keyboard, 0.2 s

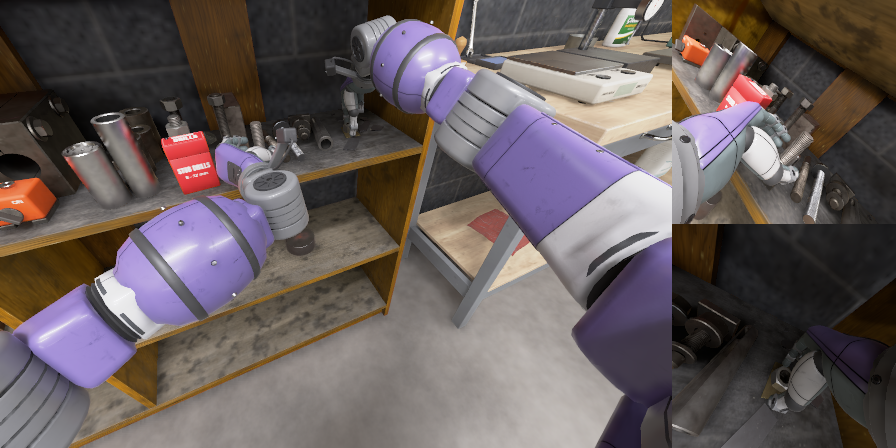R 34 280 683, -1 100 2, -18 -2 98, 33, tips 15 13 124, 15 78 126, 6 43 72, -10 42 63. L -152 242 484, 12 25 96, 99 9 -15, 40, tips 15 -18 124, 24 -73 125, 7 -74 125, -10 -40 64. Head -36 42. Camera 1082, 0 67 74, 100 0 0

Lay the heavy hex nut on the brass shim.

R> x3 thumb 0 1 0 middle 0 0 1 ring 0 -1 0 L> x2
